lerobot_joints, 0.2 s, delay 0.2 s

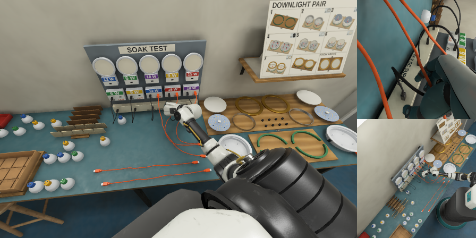R joints 11 22 86 42 -37 -92, 584 -373 77, 71 -42 -56, 50 87 -3, 31, tips 15 15 125, 15 78 126, 7 43 74, -10 40 66, -21 39 59. Torso joints 438. Base. Head -36 50. Camera 54 -50 717, 52 -38 -77, -59 -81 0
{"j1.pos": 10.5, "j2.pos": 22.0, "j3.pos": 86.4, "j4.pos": 41.5, "j5.pos": -37.0, "j6.pos": -91.7, "grip.pos": 32, "thumb_x.pos": 15.2, "thumb_y.pos": 15.0, "thumb_z.pos": 124.7, "index_x.pos": 15.1, "index_y.pos": 78.3, "index_z.pos": 125.8, "middle_x.pos": 6.6, "middle_y.pos": 43.4, "middle_z.pos": 74.5, "ring_x.pos": -9.7, "ring_y.pos": 40.2, "ring_z.pos": 65.8, "little_x.pos": -21.4, "little_y.pos": 38.8, "little_z.pos": 59.0, "t1.pos": 438.3, "forward.pos": 0.0, "left.pos": 0.0, "turn_left.pos": 0.0, "pan.pos": -36.0, "tilt.pos": 49.7}

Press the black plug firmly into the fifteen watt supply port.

{"j1.pos": 13.0, "j2.pos": 21.5, "j3.pos": 82.0, "j4.pos": 43.1, "j5.pos": -35.9, "j6.pos": -94.3, "grip.pos": 11, "thumb_x.pos": 15.2, "thumb_y.pos": 31.3, "thumb_z.pos": 122.9, "index_x.pos": 16.0, "index_y.pos": 59.8, "index_z.pos": 124.1, "middle_x.pos": 6.6, "middle_y.pos": 43.4, "middle_z.pos": 73.4, "ring_x.pos": -9.7, "ring_y.pos": 40.2, "ring_z.pos": 64.8, "little_x.pos": -21.4, "little_y.pos": 38.8, "little_z.pos": 58.8, "t1.pos": 438.3, "forward.pos": 0.0, "left.pos": -0.1, "turn_left.pos": 0.0, "pan.pos": -36.0, "tilt.pos": 49.7}
